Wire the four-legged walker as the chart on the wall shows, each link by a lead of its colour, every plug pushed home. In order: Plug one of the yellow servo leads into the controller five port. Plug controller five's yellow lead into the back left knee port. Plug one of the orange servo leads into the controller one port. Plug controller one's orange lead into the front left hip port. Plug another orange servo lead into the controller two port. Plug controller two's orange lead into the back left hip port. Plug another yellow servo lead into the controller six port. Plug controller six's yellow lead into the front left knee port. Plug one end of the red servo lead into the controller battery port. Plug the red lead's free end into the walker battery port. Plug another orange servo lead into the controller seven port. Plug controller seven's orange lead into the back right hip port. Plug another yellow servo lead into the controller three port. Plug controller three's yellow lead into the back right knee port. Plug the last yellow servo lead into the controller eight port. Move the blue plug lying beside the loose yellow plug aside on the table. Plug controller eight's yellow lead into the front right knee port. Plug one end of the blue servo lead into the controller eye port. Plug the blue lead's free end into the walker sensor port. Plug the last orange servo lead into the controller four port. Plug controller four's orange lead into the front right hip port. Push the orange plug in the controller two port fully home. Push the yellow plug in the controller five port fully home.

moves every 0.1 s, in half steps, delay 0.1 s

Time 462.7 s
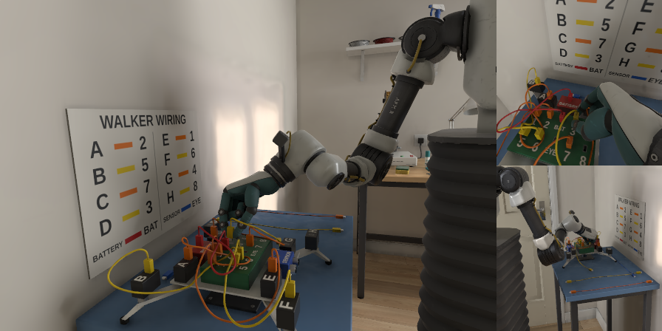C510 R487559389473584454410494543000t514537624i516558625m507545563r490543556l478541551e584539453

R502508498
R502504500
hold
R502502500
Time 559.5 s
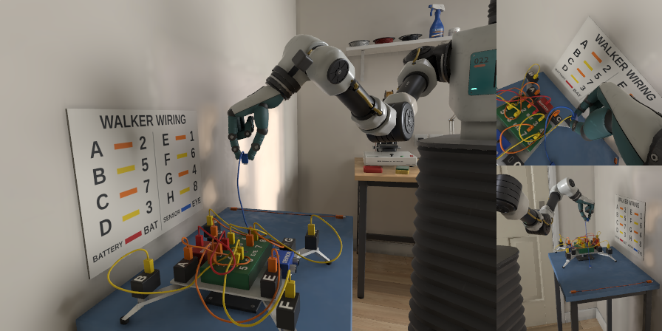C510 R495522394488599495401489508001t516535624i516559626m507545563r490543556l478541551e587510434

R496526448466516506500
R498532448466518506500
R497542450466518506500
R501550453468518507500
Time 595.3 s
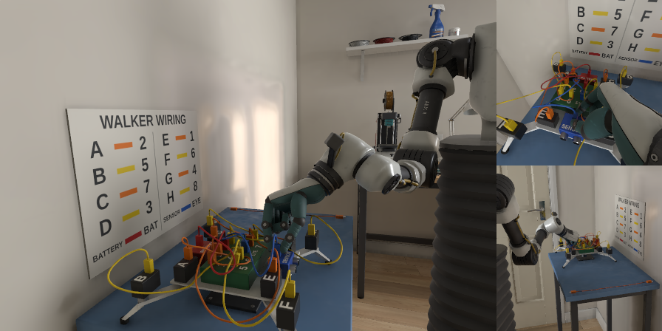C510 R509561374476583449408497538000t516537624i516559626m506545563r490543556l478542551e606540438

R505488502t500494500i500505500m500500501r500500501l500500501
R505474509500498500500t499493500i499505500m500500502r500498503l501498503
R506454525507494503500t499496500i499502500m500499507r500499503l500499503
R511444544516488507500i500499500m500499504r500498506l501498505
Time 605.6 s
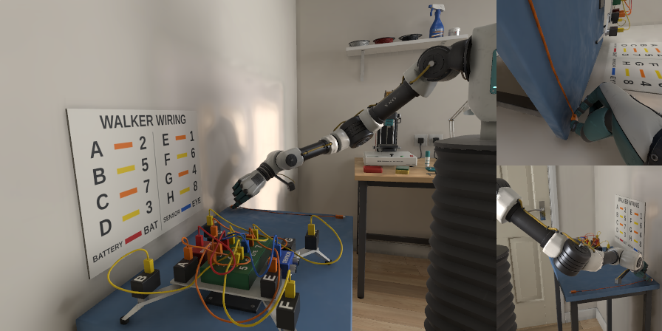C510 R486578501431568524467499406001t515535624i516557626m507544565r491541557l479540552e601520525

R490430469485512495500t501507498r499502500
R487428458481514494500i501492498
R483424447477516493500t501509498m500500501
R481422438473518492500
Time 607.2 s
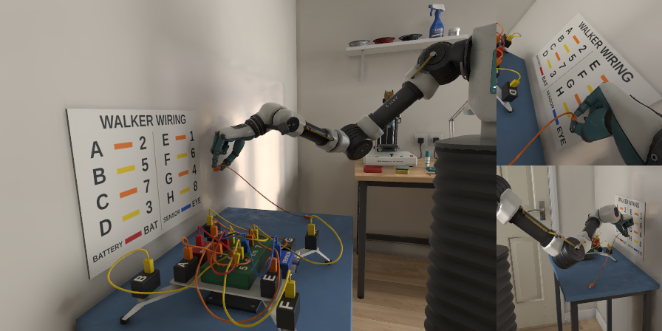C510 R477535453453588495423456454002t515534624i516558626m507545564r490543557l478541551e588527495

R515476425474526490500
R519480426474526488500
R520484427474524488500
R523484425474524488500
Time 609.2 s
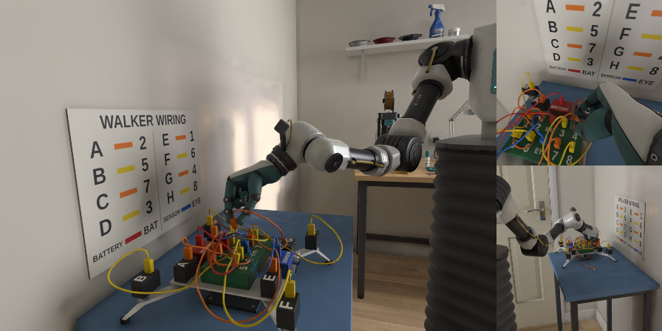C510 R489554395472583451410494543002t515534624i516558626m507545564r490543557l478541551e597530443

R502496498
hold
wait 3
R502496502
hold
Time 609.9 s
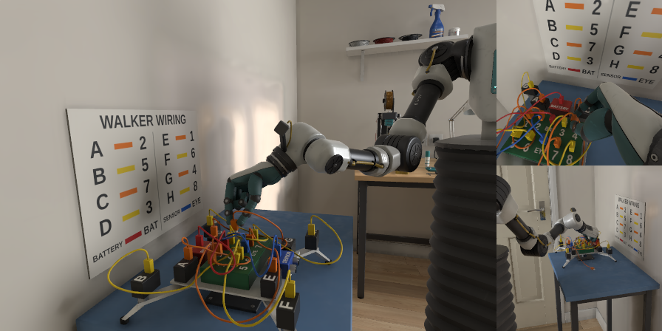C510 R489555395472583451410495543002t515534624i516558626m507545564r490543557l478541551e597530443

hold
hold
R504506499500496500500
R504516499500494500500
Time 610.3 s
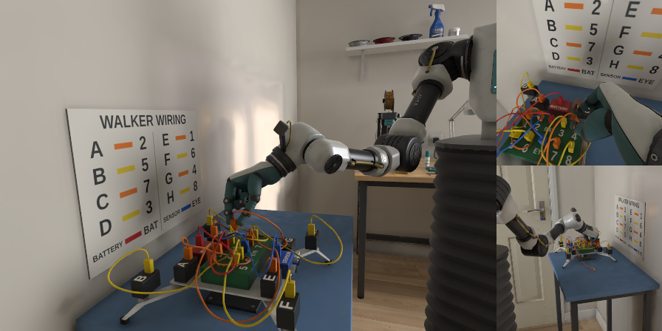C510 R489555395472583451410495542002t515534624i516558626m507545564r490543557l478541551e597530443

R504518501
R502510502502498500500
R503504503t501507498i502489496l500500501
R505502505t501508498
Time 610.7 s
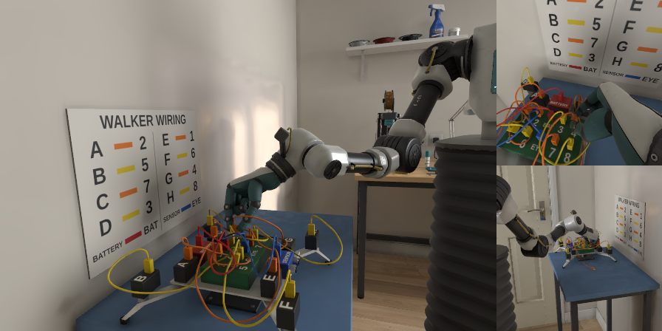C510 R489558396473583451409494540002t515534624i516557626m507545564r490543557l478541551e598531444

R505502505500500500500t500510497i502487496m500500499
R505502505t500512496i502486495r500500499l500500499
Rt501514496i503485495
Rt501515495i503483493
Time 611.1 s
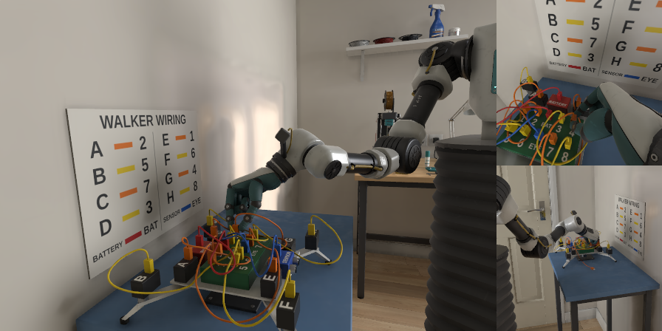C510 R490558397473583451409494540002t516534624i516556626m507545563r490543557l478541551e598531445

Rt501517495i503482493
Rm500500499
hold
R504496501i502482493
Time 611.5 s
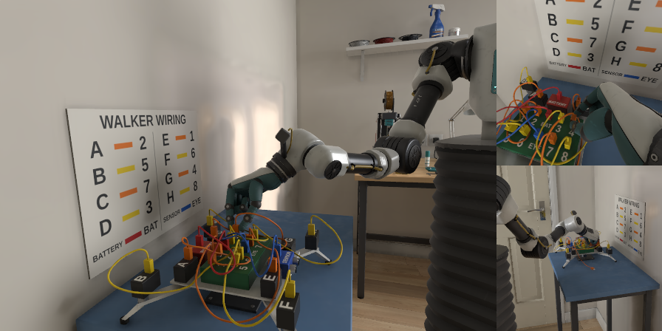C510 R490558397473583451409494540001t516534624i517556626m507545563r490543556l478541551e598531445

R504490501
R502488500t501515495i502484494r500501499l501501500
Rt501513496i502485495
Rt501508498i501490497
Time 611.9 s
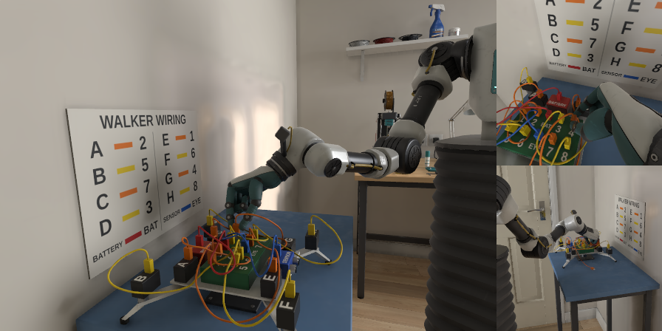C510 R490557397473583451409494540002t515534625i517556626m507545562r490543556l478542551e598531445

Rm500500501r500500501l500500501
Rl500499501
Rr500499501
R503496497502504502500
R503496495501506504500
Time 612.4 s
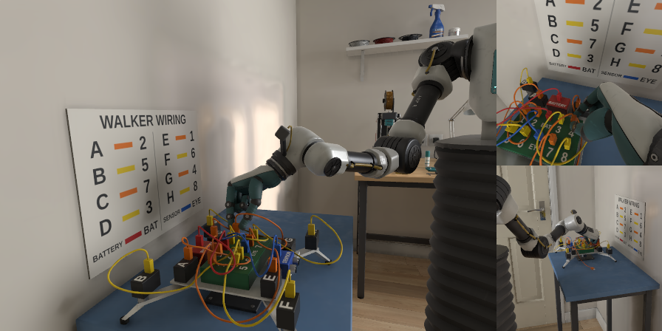C510 R490557397473583451409494540002t515533625i516556626m507545563r490543557l478541552e598531445

R503500495501506504500
R502504498
R503506503
R505502505
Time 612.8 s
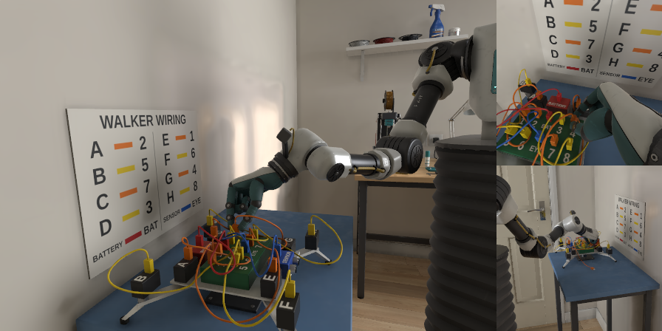C510 R490558396470583453410492543002t515533625i516556626m507545563r490542557l478541552e599531444

Rt501510497i502489496m500500501
Rt501512497i502487496
Rt501514496i502486495m500500499r500501499
Rt501515495i502484494
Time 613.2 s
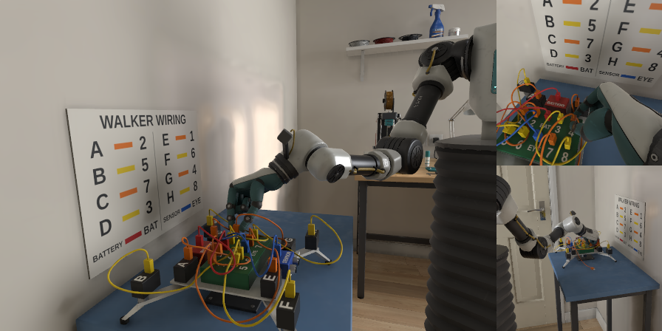C510 R490558397470583452410492543002t515533625i516556626m507545564r490542557l478541552e599532444

Rt501517494i503482493l501501499
Rt502526490i505474488m500500501l501500500
Rt504535484i507465481m500500501
R502500500500498500500t504536483i507465480
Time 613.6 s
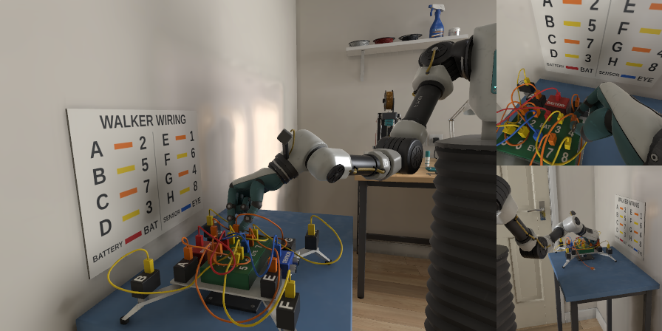C510 R490558397470583452410492543001t515534625i516556626m507545563r490543556l478542551e599532444

R504500501500496500500i507465480m500500499
R504502501500494500500l500501500
R504504499
R502504500500496498500
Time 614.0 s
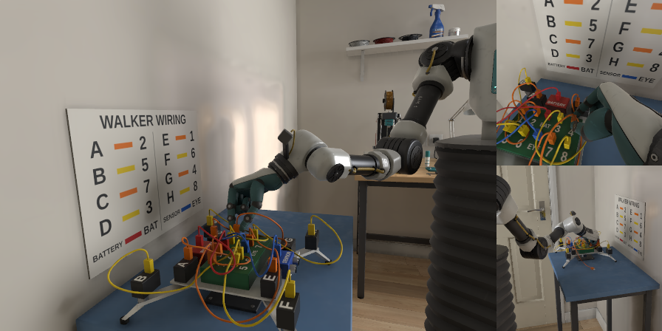C510 R490558397471582451409492541001t514534624i517555626m507545563r490543556l478542551e599532445

R502506500
R502506500500498498500
R504508499
hold
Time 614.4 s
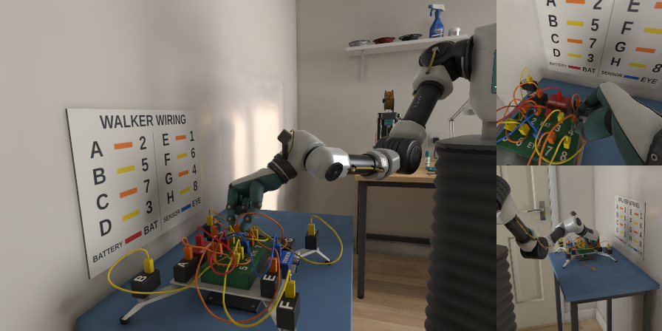C510 R490558397472582451408492539001t513534624i517555626m507545563r490543556l478542551e599532445

hold
R504510499
R504512499500504498500
R506516499
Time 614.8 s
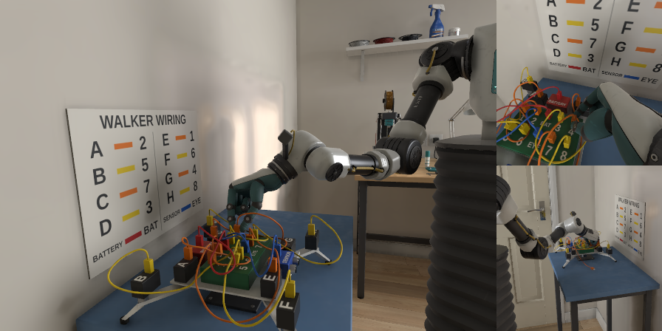C510 R490559397472582451408492540001t513534624i517555626m507545563r490543556l478542551e599532445

R506518499500504498500
hold
hold
R504518499502502498500
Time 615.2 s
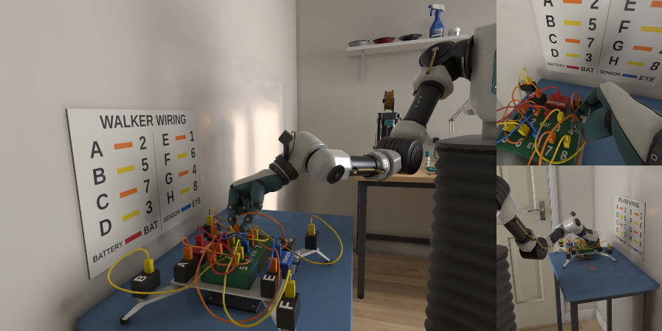C510 R490559397470582451410492542000t514535624i517555626m507545563r490543556l478542551e599532445

R504520499
R505522497503504497500
R505522497
R505522497
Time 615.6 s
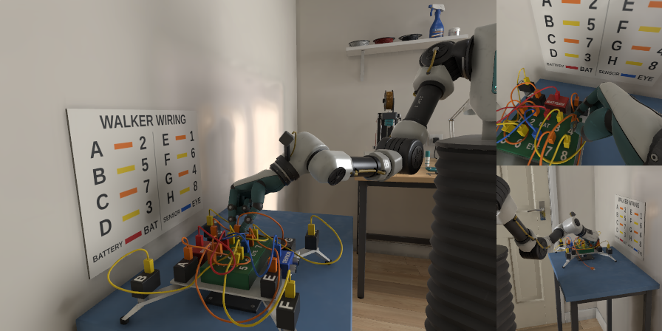C510 R491559397469582452410492544001t514534624i517555626m507545563r490543556l478542551e599532445

hold
hold
hold
R504522499
R504522499500498498500
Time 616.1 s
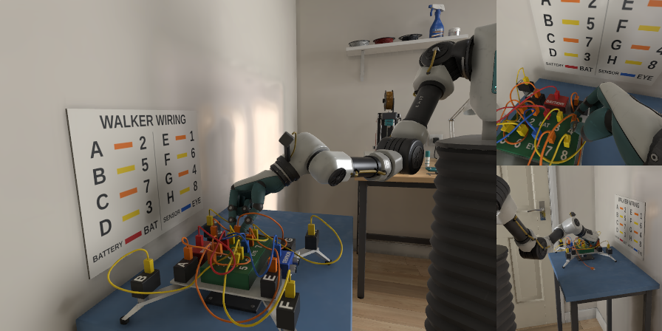C510 R491559397469582452411492544001t514535624i517555626m507545563r490543556l478542551e599532445

R505524497
hold
hold
R503510497
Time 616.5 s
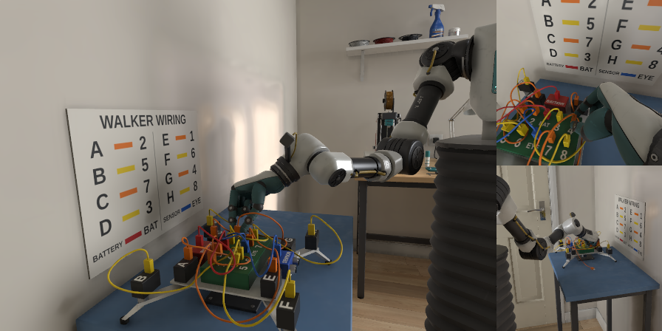C510 R491560397469581451410491543001t515535624i517555626m507545563r490543556l478542551e600533445

R502500498
R500500498
hold
hold
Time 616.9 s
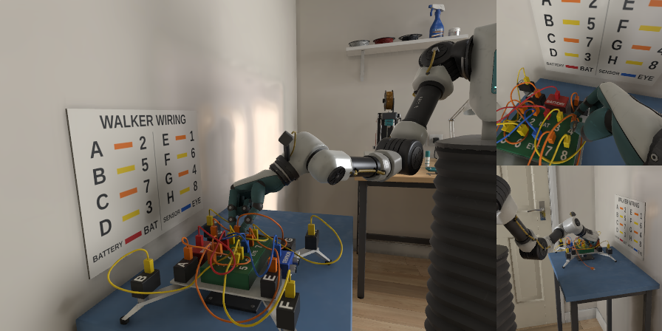C510 R490559397470582451410492543001t514534624i517555626m507545563r490543556l478542551e599533445

hold
R502502498
R500502498
hold
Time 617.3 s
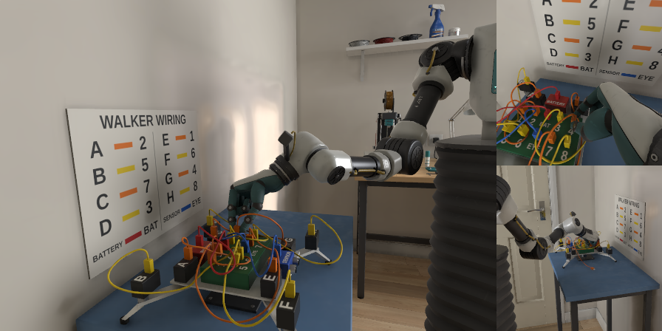C510 R490559397470582452410492543001t514534624i517555626m507545563r490543556l478542551e599532445

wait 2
R502504500
R502506500
R504510499
R504512499
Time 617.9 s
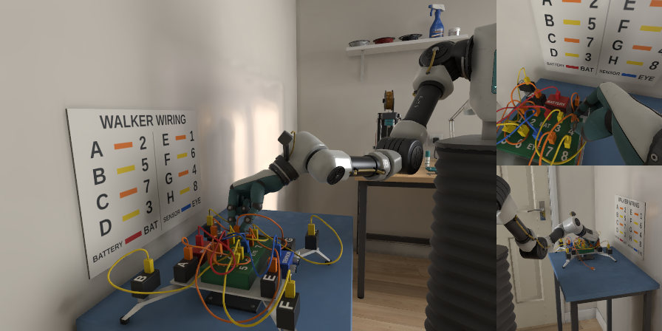C510 R490559397470582451410492543001t514534624i517555626m507545563r490543556l478542551e599532445

hold
hold
R502514498
R504516499
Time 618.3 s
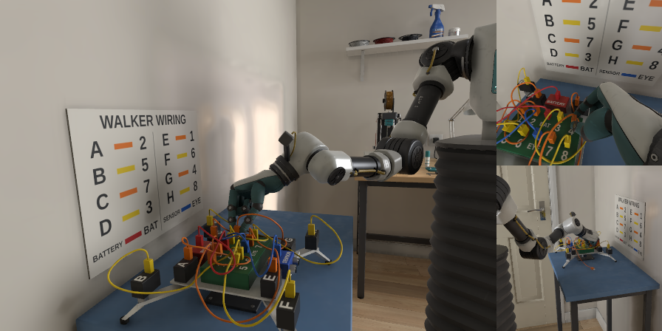C510 R490559397469582451410492543001t514534624i517555626m507545563r490543556l478542551e599532445

R504518499
R504522499
R504522499503500497500
hold
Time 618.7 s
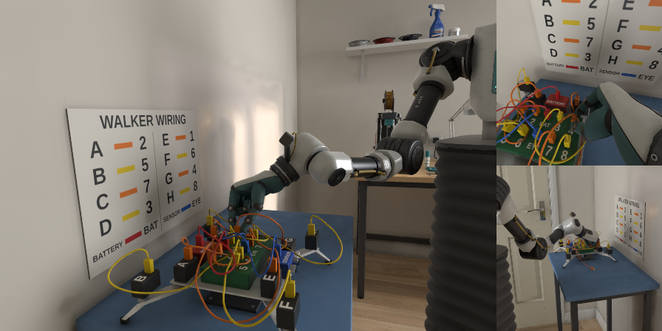C510 R491560397469582451410492543001t514535624i517555626m507545563r490543556l478542551e599533445

hold
hold
R502508498t505535484i507464480
R502500498t504527489i505473487m500500502r500499501l501499501
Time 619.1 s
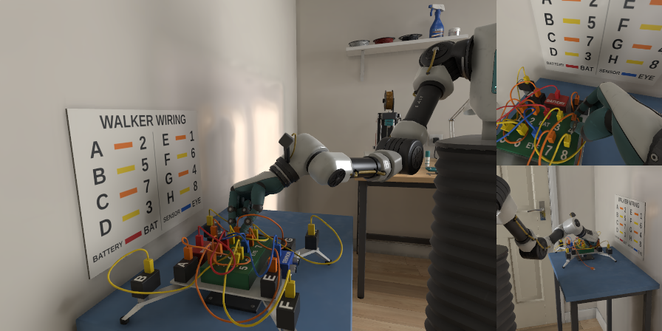C510 R490560397469582452410492543001t515535624i517555626m507545563r490543556l478542551e599532445

R502498498t501512496i501490495m500500504r500498506l501499503
R502498498t501500500i500503499m500498508r500498508l501498504
R502492498t501499500i500505499m499499508r500498506l501498506
R504482501r500499504
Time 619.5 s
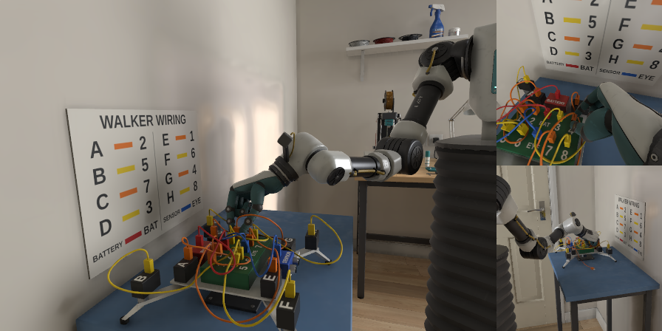C510 R490560397471583452410493543003t515533625i516559625m507543571r490541564l479540556e599532444

R505462505i499503500m500500502r500500502l500499504
R506450508i499501500m500500502r500500501l500500502
R505462505
R503482503i500499500
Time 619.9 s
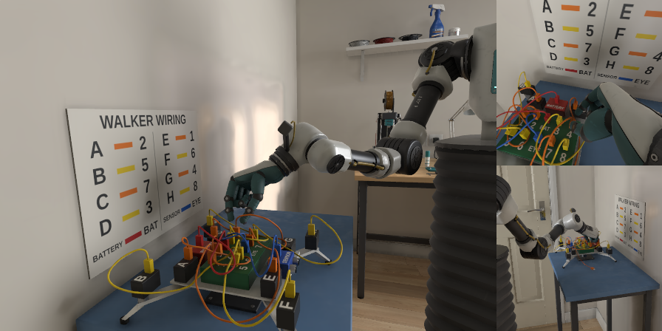C510 R491553398470583452410493543004t515533624i515561625m506543574r490540566l479539560e599532445

hold
hold
hold
R514500511504498499500t500497500i500503500
R523504524511496498500
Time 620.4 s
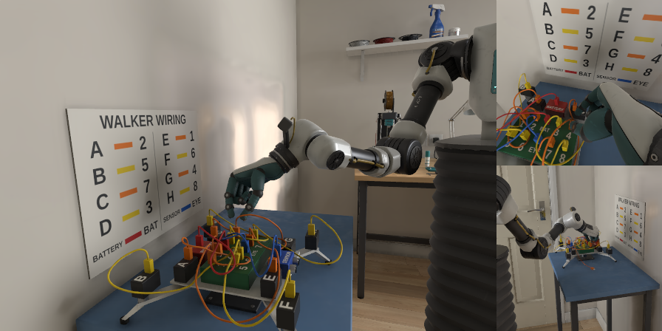C510 R491553398471583452410493543004t515533624i516560625m506544574r490540566l479539560e599532445

R526506530521492497500t500497500
R523504528530490494500
R521502523536488494500
R520504519537488492500
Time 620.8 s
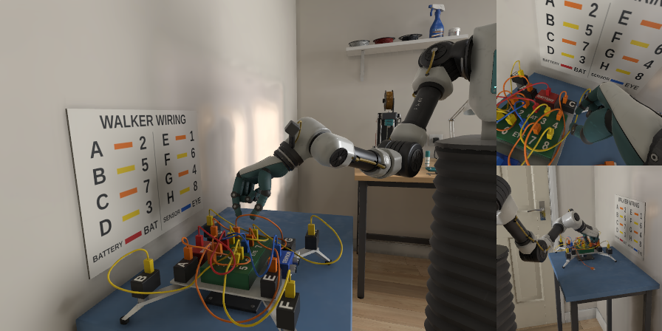C510 R496555405476590465407489536008t515530624i516563625m506544574r490540566l479539560e601534447

R519502517537488492500
R517502514537488492500
R517502514539488492500
R517504514537488492500
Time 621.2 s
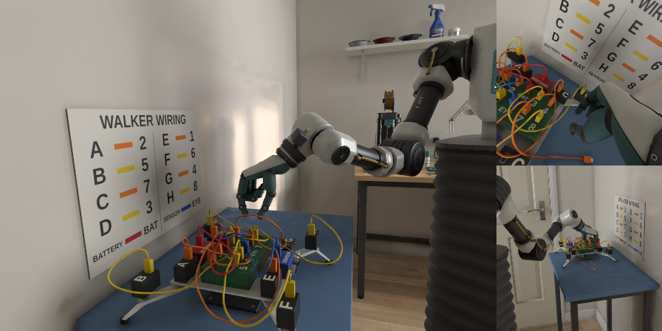C510 R499556409484598491404486523009t515530624i516563625m506544574r490540566l479539560e601533444

R519504515536488494500
R518504512536488494500
R518506512537488492500
R518504512539488492500
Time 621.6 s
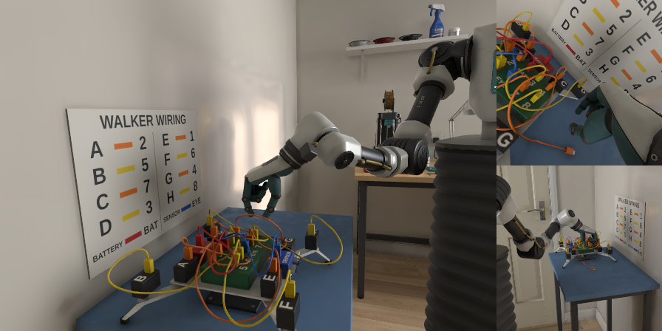C510 R502558413488599511402486513009t515530624i516563625m506544574r490540566l479539560e601532442

R518506512538488494500
R518508512536486494500
R520510513536486494500
R522512513536488494500
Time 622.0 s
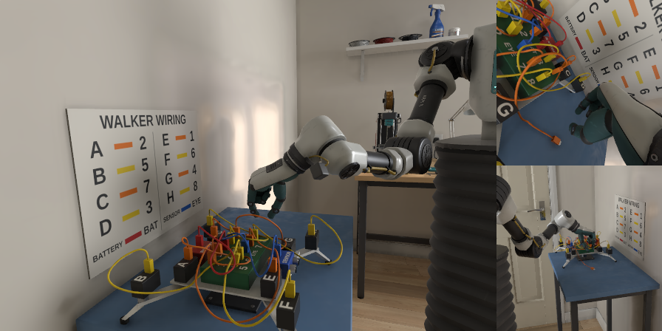C510 R505559416490593536401489501009t515530624i516563625m506544574r490540566l479539560e602531439

R520514513536488494500
R520518513536488494500
R520524511536488494500
R518530510534488493500
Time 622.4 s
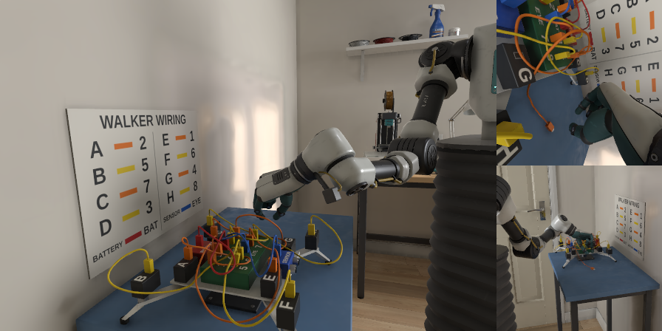C510 R510564420490580560401496489009t515530624i516563625m506544574r490540566l479539560e605532437

R512530509526492495500
R509528506513496499500
R506516501504498499500
hold
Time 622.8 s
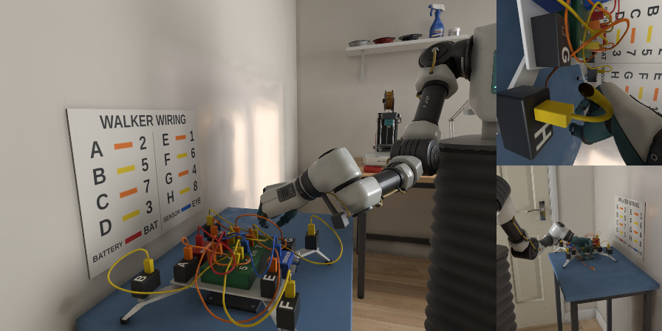C510 R511569422489572568401500485009t515530624i516563625m506544574r490540566l479539560e606533437

hold
hold
R502522509500502502500
R500548516
R500556520
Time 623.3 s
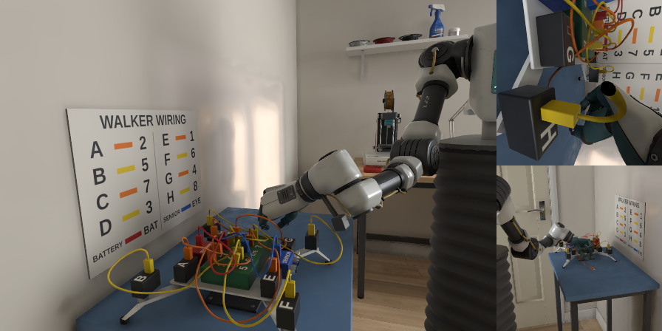C510 R511572423490572569401500485009t515530624i516563625m506544574r490540566l479539560e606533438

R499540514
R503526507
R503516503
R502506500
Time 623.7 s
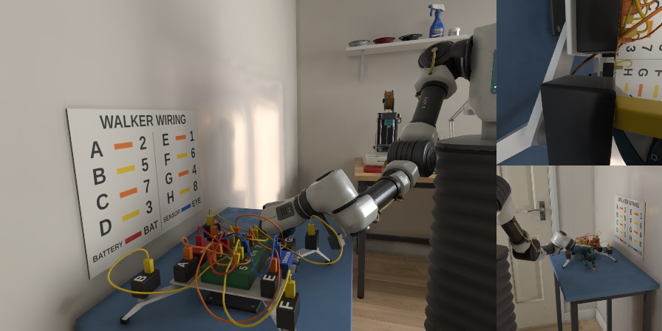C510 R511581425490572569401500486009t515530624i516563625m506544574r490540566l479539560e605534439

hold
Ri499501500
Ri499502500
hold
Rt501506500i500497501
hold
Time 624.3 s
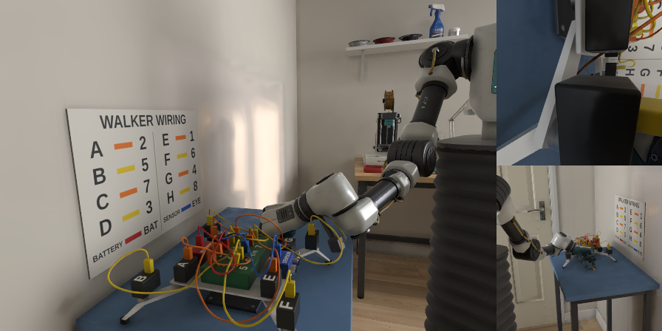C510 R511582425490572569401500485009t514529624i515563625m506544574r490540566l479539560e605534439

Rt501506500i501495500
Rt500505500i501492500
Rt500505500
Rt501504499i501494498
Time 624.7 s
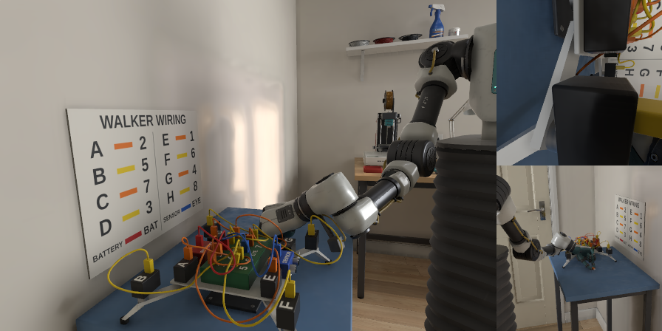C510 R510581425489572569401499485002t515535625i515560627m506544574r490540566l479539560e605534439

Rt502511496i502489495m500500497r500500498l500500498
Rt502516493i503483492r500500497l500500497
Rm500500497r500500497
Rt502517494i503483494m500500497r500500497l501500497
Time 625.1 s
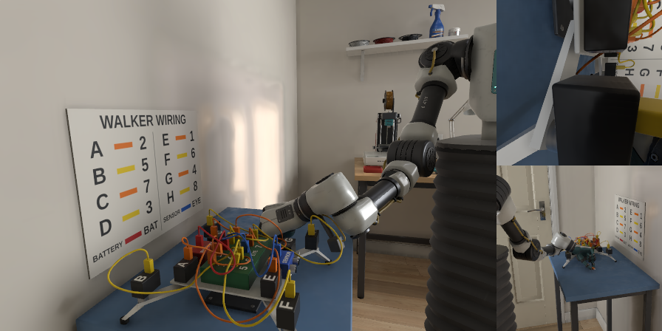C510 R510581425489572569401499485000t515536624i516558626m506544572r490540564l479539557e605534440

Rm500500497r500500497
Rm500500497r500500497l501501498
Rt502516495m500500497r500500497l500500498
R504498501
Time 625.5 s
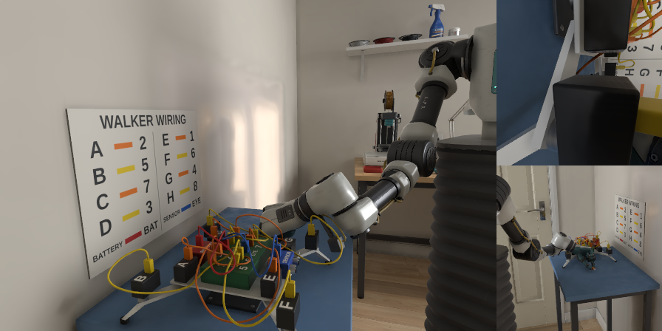C510 R511581425489572569401499485000t515536624i516558626m506544568r490540560l479540554e605534440

R504488501m500500497r500501497l500500498
R504474501498502500500
R502450498487504503500t502514495i502486495m500500497l500501498
R503434497474508505500t502510497i501491497m500500497r499501499
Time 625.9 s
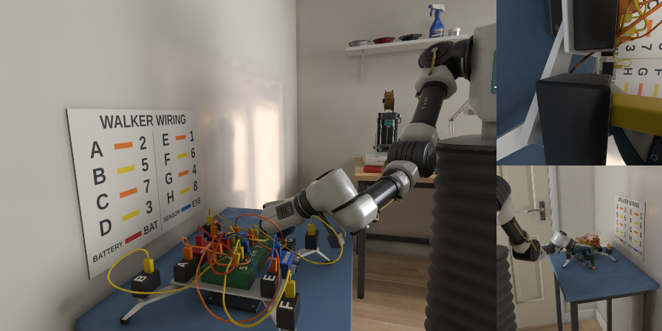C510 R511579425490573568401499486001t515536624i516558626m506544565r490541557l479540552e606534440

R503428495468510505500t502508498i501492498m500501498r499502499l500501499
R502434490466510505500t502509497m500501500l500501500
R501442486466510507500
R502448482464510506500m500500501r500500501
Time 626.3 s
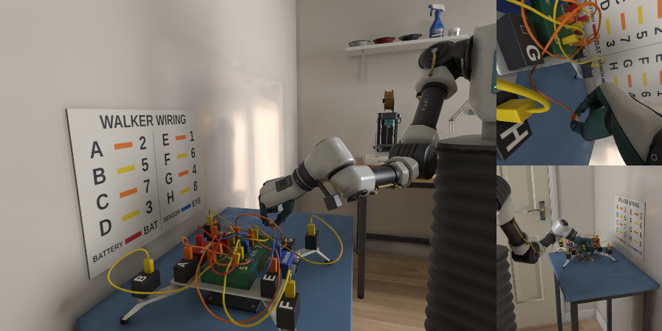C510 R511566423491586550400493493001t515536624i516559626m506545563r490543556l478541551e607536441

R505456477464512506500t501508498
R508460473466512507500
R508466471466510505500
R509468469466510505500
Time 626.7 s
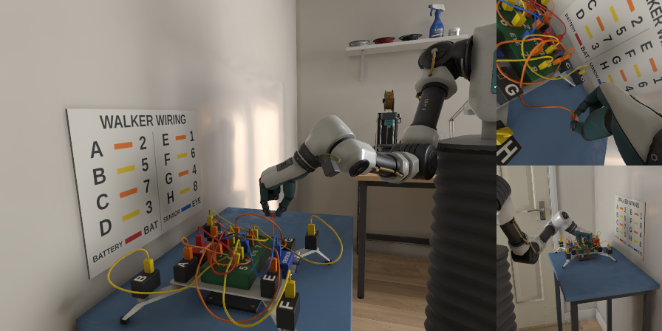C510 R511559418490595528401488503002t515535624i516559626m506545564r490542557l478541551e607536441

R507472467464510506500
R510474465464510506500
R510478463464510506500
R510480463464510506500
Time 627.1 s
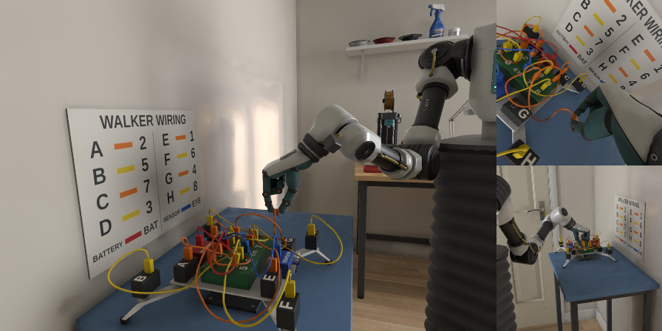C510 R513554410487599505402487513002t515535625i516559626m506545564r490542557l478541551e609536441

R511482461464510506500
R511482459464510506500
R512484457464510506500
R514488456466510507500
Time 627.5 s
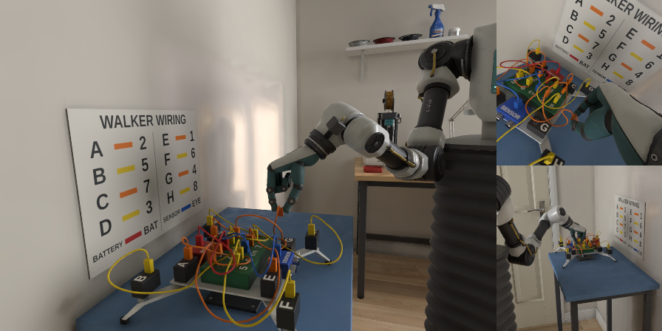C510 R514550400482596478404487525002t515535625i516559626m506545564r490542557l478541551e613538439

R515492452466510505500
R514496446464510506500
R514508446466510507500
R516520448468508505500
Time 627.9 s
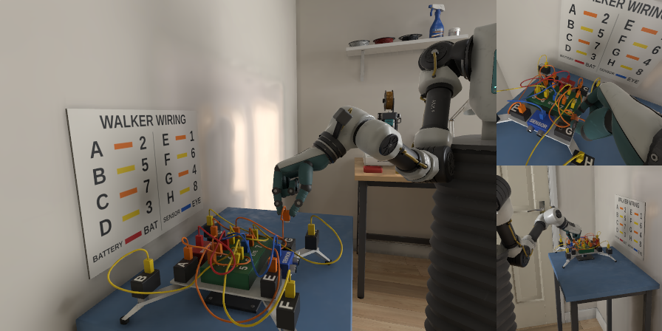C510 R516550389476587457407491535002t515535625i516559626m506545564r490542557l478541551e618538437

R510522463481504504500
R506518481491502502500
R503510495i502490497
hold
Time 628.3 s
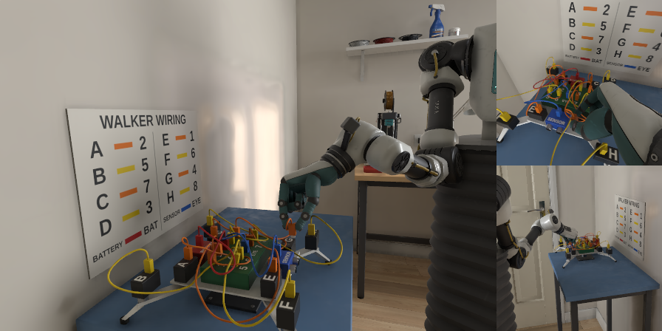C510 R517554383473582450408493537002t515535625i516559626m506545564r490542557l478541551e621539436

hold
hold
R504502501502504502500
R504506501503506505500
